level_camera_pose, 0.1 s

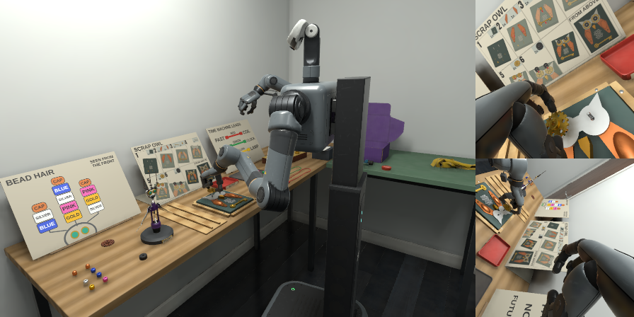R 31 222 1651, -33 91 27, -77 -9 -64, 14, tips 18 25 107, 26 68 109, 6 43 75, -13 40 66. L -139 516 1266, -2 100 3, 88 3 -48, 23, tips 16 -20 108, 26 -73 109, 6 -45 63, -14 -43 57. Base. Camera 1378, -1 28 96, 100 4 0
R508555663467591527423491436014t500500500i500500500m500500500r500500500 L465629567498600503588503452023t500500500i500500500m500500500r500500500 B500500500

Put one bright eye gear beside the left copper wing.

R508556663467591527423491436015 L465629566497600502588503452008t502489497i499511496r500500501
